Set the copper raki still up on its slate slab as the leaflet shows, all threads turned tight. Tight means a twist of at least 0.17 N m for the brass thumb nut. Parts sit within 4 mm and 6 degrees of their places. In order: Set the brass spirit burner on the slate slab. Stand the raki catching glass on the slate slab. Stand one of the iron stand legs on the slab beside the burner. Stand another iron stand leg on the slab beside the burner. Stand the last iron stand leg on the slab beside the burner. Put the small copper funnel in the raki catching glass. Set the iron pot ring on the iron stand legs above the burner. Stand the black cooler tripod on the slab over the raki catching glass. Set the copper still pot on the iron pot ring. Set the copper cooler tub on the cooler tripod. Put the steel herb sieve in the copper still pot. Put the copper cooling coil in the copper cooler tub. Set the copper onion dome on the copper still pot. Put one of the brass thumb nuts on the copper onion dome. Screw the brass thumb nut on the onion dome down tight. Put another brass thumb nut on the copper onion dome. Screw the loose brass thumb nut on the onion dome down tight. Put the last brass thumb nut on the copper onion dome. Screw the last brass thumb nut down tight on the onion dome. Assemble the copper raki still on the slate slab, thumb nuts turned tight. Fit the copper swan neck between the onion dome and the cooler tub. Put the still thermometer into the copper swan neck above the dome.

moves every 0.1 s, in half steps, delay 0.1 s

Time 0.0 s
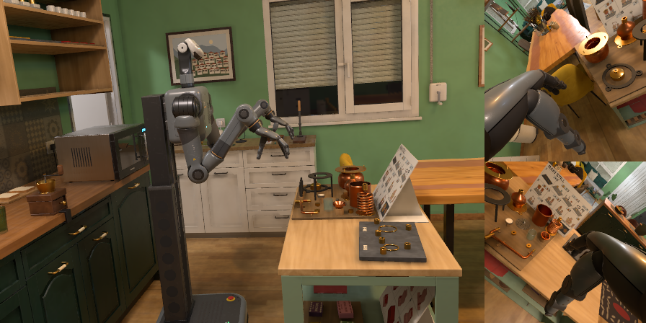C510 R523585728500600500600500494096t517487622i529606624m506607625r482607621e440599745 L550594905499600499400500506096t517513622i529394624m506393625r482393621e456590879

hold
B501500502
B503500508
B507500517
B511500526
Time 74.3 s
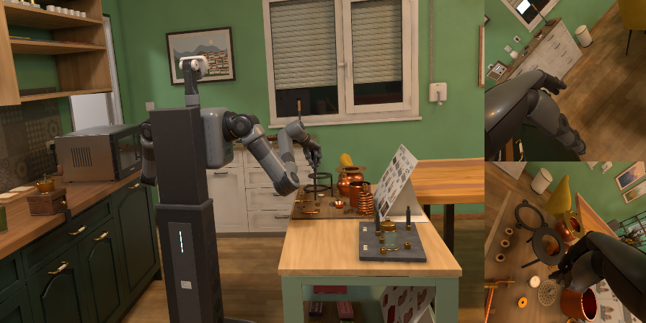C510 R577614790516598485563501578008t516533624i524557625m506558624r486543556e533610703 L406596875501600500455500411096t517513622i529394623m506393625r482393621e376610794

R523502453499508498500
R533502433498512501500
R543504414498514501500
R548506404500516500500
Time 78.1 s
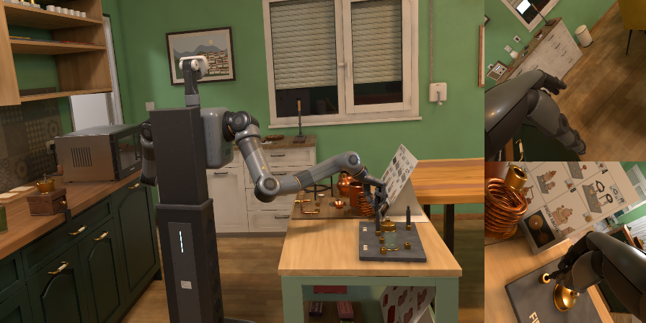C510 R623639695505598482597499526008t517533624i524557625m506558624r486543556e512607675 L406596875501600500455500411096t517513622i529394623m506393625r482393621e376610794

R500510500
R500510500
R500510500
R498510501
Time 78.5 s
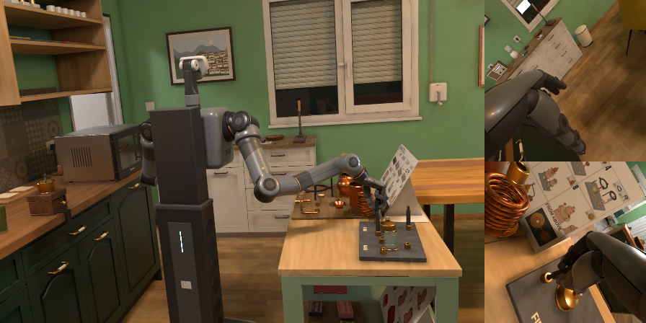C510 R623641695505598483597499526008t517533624i524557625m506558624r486543556e512607676 L406596875501600500455500411096t517513622i529394623m506393625r482393621e376610794

R498510501
R500510500
R500510500
R500508500
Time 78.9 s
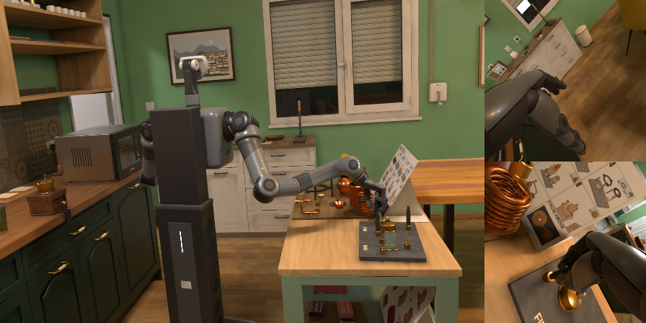C510 R623644695505598482597499526008t517533624i524557625m506558624r486543556e511608676 L406596875501600500455500411096t517513622i529394623m506393625r482393621e376610794

R500508500
R500510500
R500510500
R500508500
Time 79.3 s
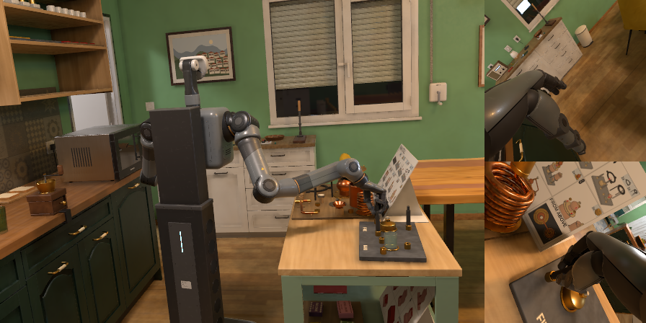C510 R623646695505598483597499526008t517533624i524557625m506558624r486543556e511608677 L406596875501600500455500411096t517513622i529394623m506393625r482393621e376610794

hold
R500500500
hold
hold
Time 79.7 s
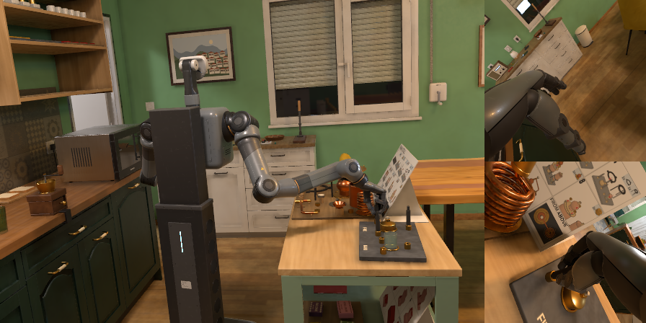C510 R623646695506598483597499526008t517533624i524557625m506558624r486543556e511608677 L406596875501600500455500411096t517513622i529394623m506393625r482393621e376610794

hold
hold
hold
Rt503509498i499493498m500498500
Rt501504499i500497499m500499500
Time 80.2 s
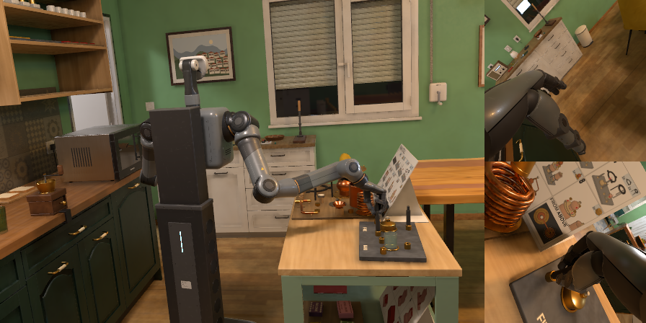C510 R623646695505598482597499526008t517533624i524557625m506558624r486543556e511608677 L406596875501600500455500411096t517513622i529394623m506393625r482393621e376610794

Rt500499500i500501500m500501500
hold
Rt500498500i500502500m500502500
Rt500498500i500502500m500503500
Rt500496500i500505500m500505500
Rt500492500i501511500m500510500r500499504
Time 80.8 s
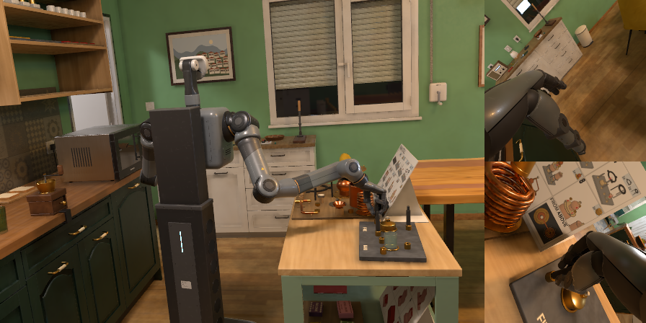C510 R623646695505598482597499526013t517530624i525559625m506560625r486543556e511608677 L406596875501600500455500411096t517513622i529394623m506393625r482393621e376610794

Rt500487500i501515500m500514500r500499505
Rt500484500i502518500m500517500r500499505
Rt500482500i502518500m500518500r500499505
Rt500486499i501515499m500515500r500499505
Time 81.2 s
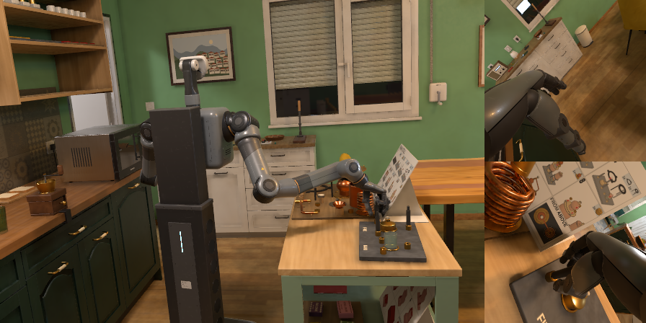C510 R623646695505598482597499526039t517518624i526574625m506574625r487542561e511608677 L406596875501600500455500411096t517513622i529394623m506393625r482393621e376610794

Rr500499504
Rr500499503
Ri500501500
hold
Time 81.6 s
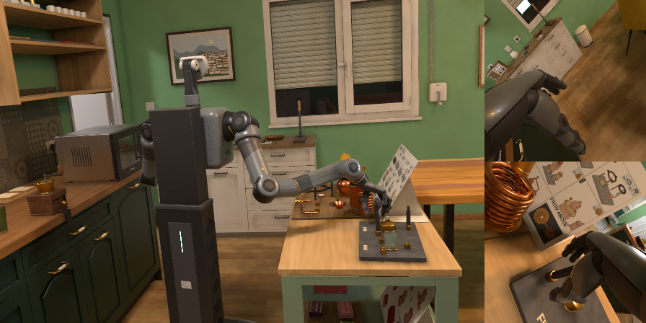C510 R623646695505598482597499526068t517505623i527589624m506589625r487541566e511608677 L406596875501600500455500411096t517513622i529394623m506393625r482393621e376610794

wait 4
R498498501
R498478501
R500452500
R502428499
R500416500
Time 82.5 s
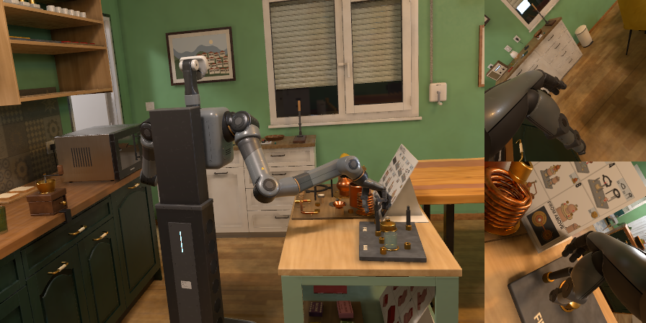C510 R623641695505598483597499526068t517504623i527589624m506589625r487540567e511607676 L406596875501600500455500411096t517513622i529394623m506393625r482393621e376610794

R486424520505498502500
R472442544508498504500
R468470552507498502500
R470492547505498502500
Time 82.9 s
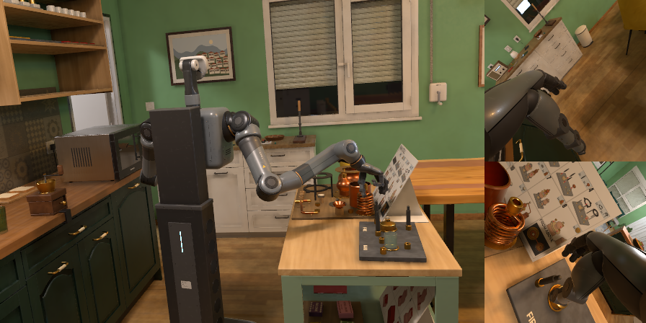C510 R620626700505599485596499527068t517504623i527589624m506589625r487540567e514605674 L406596874501600500455500411096t517513622i529394623m506393625r482393621e376610794

R476504539
R480506533503500501500
R470512547505498502500
R456514567506498504500
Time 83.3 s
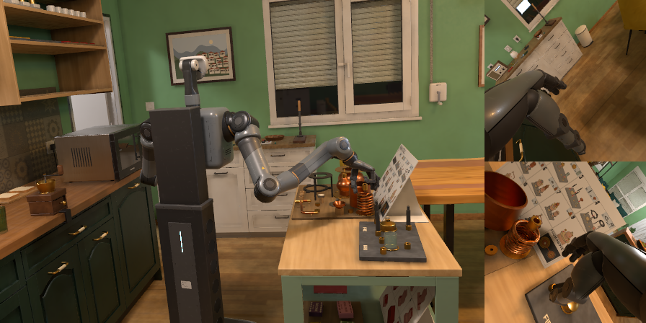C510 R614625709504599488596499528068t517504623i527589624m506589625r487540567e511607676 L406596875501600500455500411096t517513622i529394623m506393625r482393621e376610794

R450514580505498502500
R450516580505498502500
R461512561505498502500
R476508539505498502500
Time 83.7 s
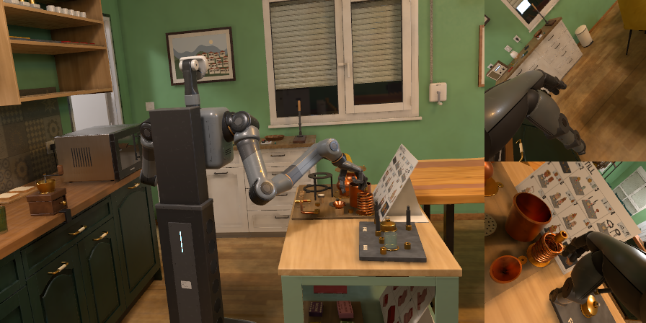C510 R604629725502600492596500529068t517504623i527589624m506589625r487540567e507611681 L406596875501600500455500411096t517513622i529394623m506393625r482393621e376610794

R480510533
R476516539503498503500
R470536547505498502500e482504502
R469560550508496504500e480496486
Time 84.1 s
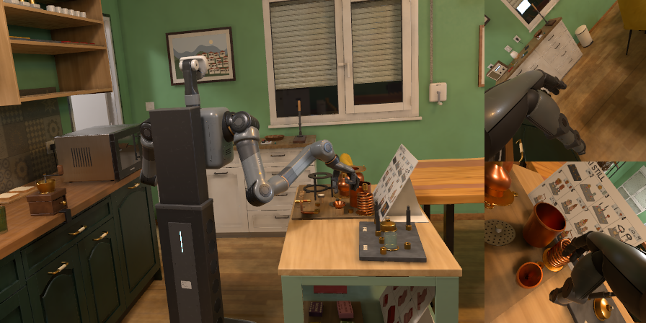C510 R599631734501600495595501530068t517504623i527589624m506589625r487540567e504613684 L406596874501600500455500411096t517513622i529394623m506393625r482393621e376610794

R476564534508496504500e481496488
R488550515505498502500e489494487
R498528505e496494489
R500512500e500496494
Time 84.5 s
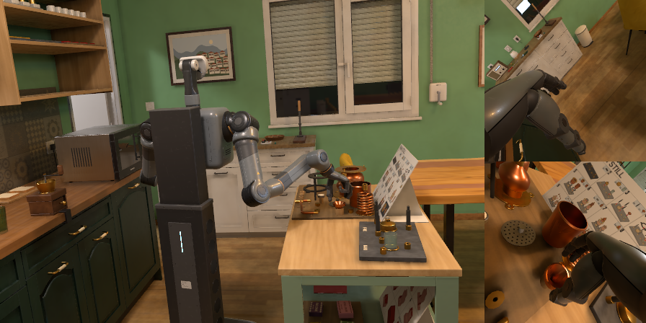C510 R594643741499600499595501532068t517504623i527589624m506589625r487540567e501613682 L406596875501600500455500411096t517513622i529394623m506393625r482393621e376610794

hold
hold
hold
R502508499t500501500
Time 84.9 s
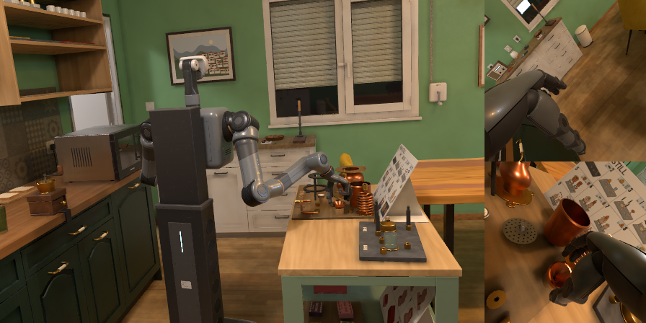C510 R594644741499600500595501532068t517504623i527589624m506589625r487540567e500612681 L406596875501600500455500411096t517513622i529394623m506393625r482393621e376610794

R504518499502500499500
R502522499
R501520497
R499512498
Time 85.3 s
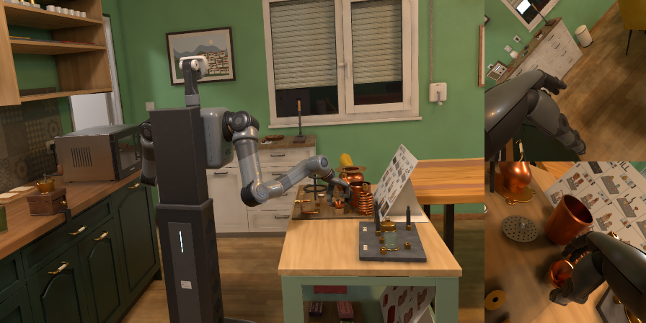C510 R594648741499600500595501532067t517505623i527589624m506589625r487540567e500612682 L406596875501600500455500411096t517513622i529394623m506393625r482393621e376610794

R500504500
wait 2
Rt500504500i500496500m500497500
Rt500506500i499494500m500495500
Rt500506500m500495500
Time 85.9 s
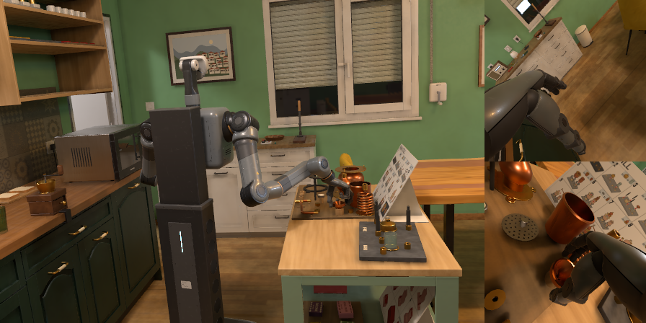C510 R594649741499600500595501532066t517506623i527588624m506589625r487540567e499613682 L406596875501600500455500411096t517513622i529394623m506393625r482393621e376610794

Rt500506500i499494500m500495500
Rt500505500i499495500m500495500
Rt500500501i500495500m500495500
Rt500499500i500495500m500495500
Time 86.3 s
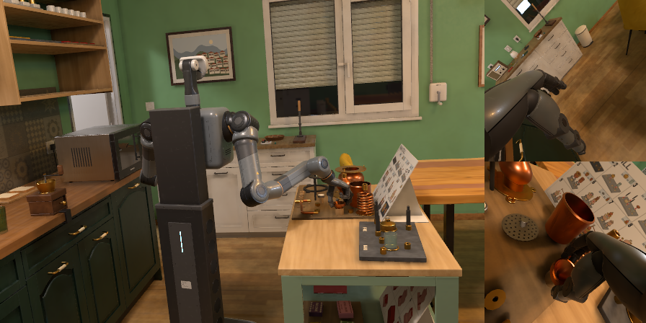C510 R594649741499600500595501532054t517511623i527581625m506582625r487540567e499613682 L406596875501600500455500411096t517513622i529394623m506393625r482393621e376610794

Ri500495500m500495500
Ri500500501m500495500
Rt500504500i500499500m500499500
Rt501508500i500498499m500499499r500500498
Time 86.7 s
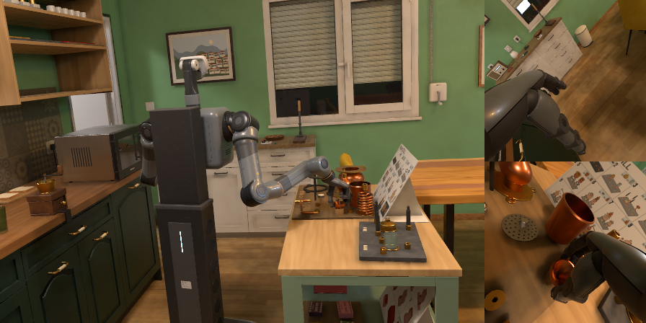C510 R595649741499600500595501532052t517509623i526578625m506577625r487540567e499613682 L406596875501600500455500411096t517513622i529394623m506393625r482393621e376610794

Rt501512500i500495499m500497499r500500497
Rm500495499
Rt501512499i500494500m500494499r500500497
Rr500500497
hold
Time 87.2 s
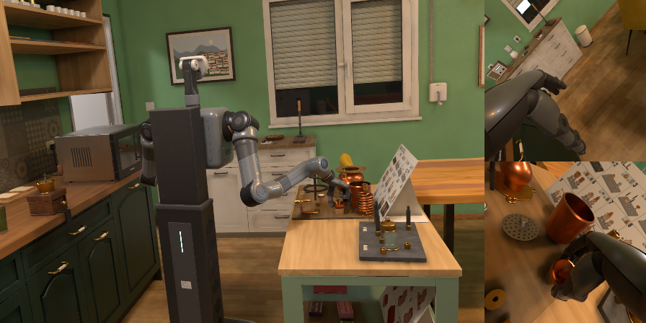C510 R594649741499600500595501532049t517512624i526577625m506578625r487540564e499613682 L406596875501600500455500411096t517513622i529394623m506393625r482393621e376610794

Rt500511499r500500497
R500496500
R500478500
R501458496r500501497
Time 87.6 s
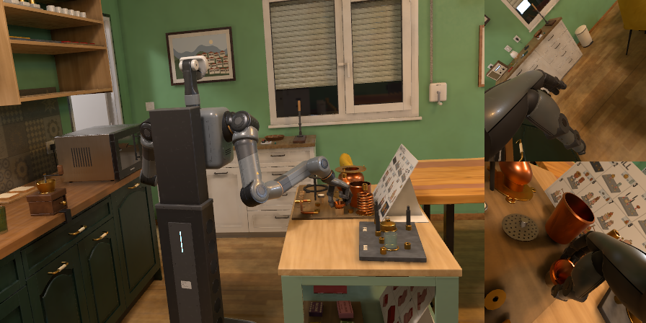C510 R594649741499600500595501532049t517512624i526577625m506578625r487540560e499613682 L406596875501600500455500411096t517513622i529394623m506393625r482393621e376610794

R498444484501506502500
R496440465501512502500
R493454434500516500500e483484470
R490474408500518500500t501511499r500501499e469464439
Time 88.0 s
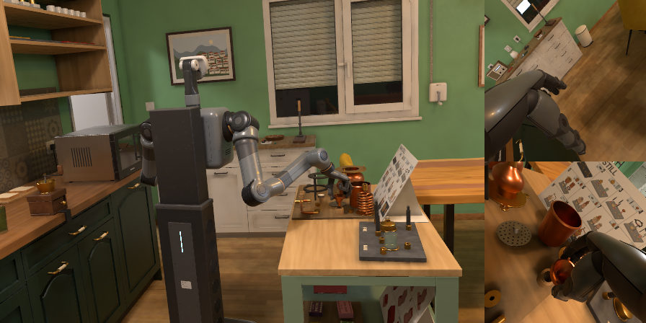C510 R594638738499600501596501528049t516512624i526577625m506578625r487541557e500612680 L406596875501600500455500411096t517513622i529394623m506393625r482393621e376610794

R489484395500518500500e460454432
R491486393500516500500e460444432
R491488395500518500500e456450444
R492488396500518500500
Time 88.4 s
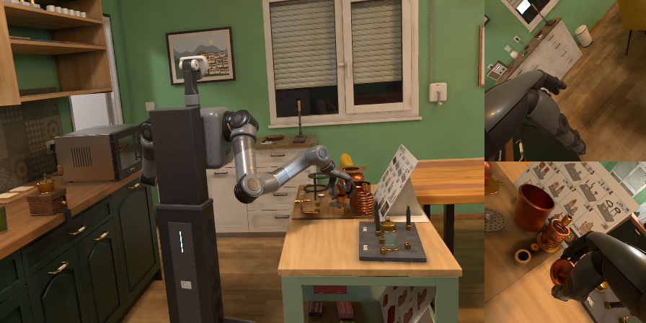C510 R592634716499600501599501515049t516512624i526577625m506578625r486542556e492602667 L406596875501600500455500411096t517513622i529394623m506393625r482393621e376610794

R496488395498518501500
R502486395498518501500
R510488394500518500500e479488495
R517488394500520500500
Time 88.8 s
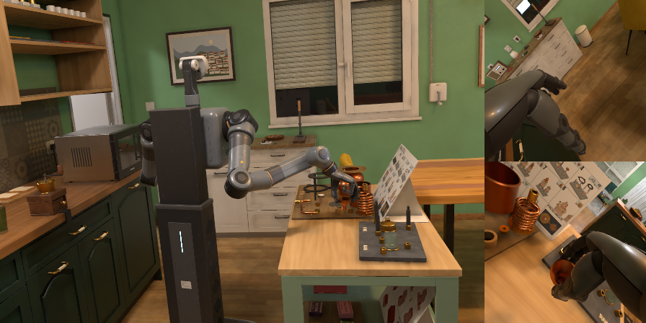C510 R591631694499600501600501502049t516512624i526577625m506578625r486542556e484595661 L406596875501600500455500411096t517513622i529394623m506393625r482393621e376610794

R524488396500520500500
R529486400498518501500
R534486402498518501500
R541486402499518498500e534500494
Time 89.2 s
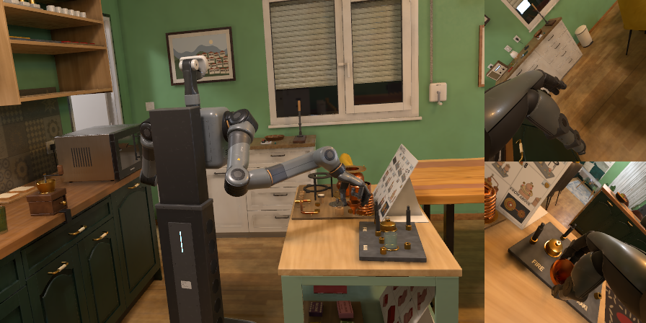C510 R596628671499600501599501488049t516512624i526577625m506578625r486542556e484593658 L406596875501600500455500411096t517513622i529394623m506393625r482393621e376610794

R546486404499518498500e544512505
R549488407500518500500
R550488409500518500500
R549492407497518499500
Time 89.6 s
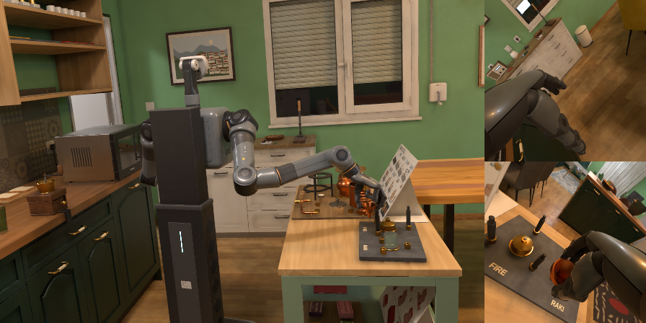C510 R605625650499600502597502474049t516512624i526577625m506578625r486542556e493592657 L406596875501600500455500411096t517513622i529394623m506393625r482393621e376610794

R547506413497520499500
R542524427497520499500
R525538457497516499500
R510546486
